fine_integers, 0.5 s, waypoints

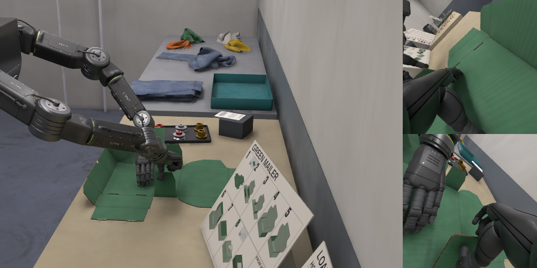R 631 -105 56, 9 11 -99, 57 81 14, 29, tips 13 11 91, 13 68 91, 6 36 62, -8 34 56, -17 33 50. L 534 -8 -3, 1 -2 -100, -4 100 -2, 81, tips 13 32 88, 18 -110 90, 4 -113 90, -10 -111 87, -26 -104 71. Base. Camera 677 -1642 787, 4 93 -36, 100 -3 2
63091,-10548,5579,9371,29389,2090,2908,1286,1059,9054,1331,6822,9108,564,3632,6187,-834,3356,5588,-1745,3257,5009,53413,-835,-345,-702,31289,-295,8060,1292,3185,8837,1805,-11032,8972,353,-11255,8963,-1022,-11129,8720,-2555,-10444,7080,0,0,0

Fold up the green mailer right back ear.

63651,-6335,831,9391,29393,2096,2868,1341,1030,9013,1332,6833,9112,562,3633,6197,-839,3361,5606,-1716,3258,5007,53224,-545,-1896,-687,31409,5,8060,1192,2586,9337,1842,-11027,8999,251,-8746,9964,-1022,-11135,8717,-2603,-10515,7031,8,7,4
